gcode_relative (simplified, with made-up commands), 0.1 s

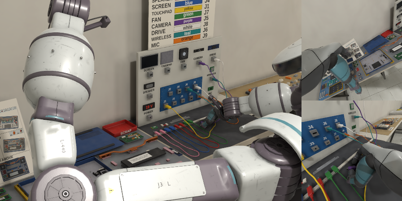R 907 -433 0, 56 29 -78, 47 -88 1, 13, tips 25 35 133, 26 82 135, 9 54 93. L 608 461 482, 0 0 -100, -100 0 0, 119, tips 21 14 152, 30 -130 154, 6 -130 154. Base. Camera -397 959 887, 72 -58 -38, -63 -78 1

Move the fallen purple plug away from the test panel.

T1 G91 G1 X0.6 Y-0.3 Z0.0
